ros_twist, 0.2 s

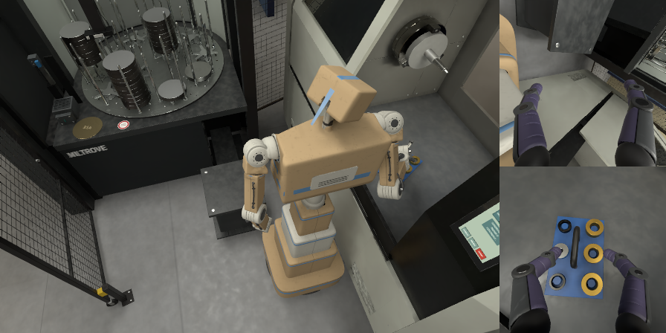R 109 -580 979, 33 -57 -76, -85 -52 2, 67, tips 0 -42 146, 0 41 147. L 146 267 775, 79 -12 -60, 59 40 70, 126, tips 0 75 146, 0 -74 147. Base. Camera -732 432 2433, 57 -9 -82, -24 -97 -6

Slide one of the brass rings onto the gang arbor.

right_twist: {linear: {x: -0.107, y: 0.063, z: -0.018}, angular: {x: 0.10, y: 0.05, z: 0.60}}
right_gripper: {position: 0.068}
right_thumb: {thumb_x: 0.000, thumb_y: 0.000, thumb_z: 0.000}
right_index: {index_x: 0.000, index_y: 0.000, index_z: 0.000}
left_twist: {linear: {x: -0.002, y: 0.001, z: 0.000}, angular: {x: 0.00, y: 0.00, z: 0.00}}
left_gripper: {position: 0.126}
left_thumb: {thumb_x: 0.000, thumb_y: 0.000, thumb_z: 0.000}
left_index: {index_x: 0.000, index_y: 0.000, index_z: 0.000}
cmd_vel: {linear: {x: 0.000, y: 0.000}, angular: {z: 0.00}}
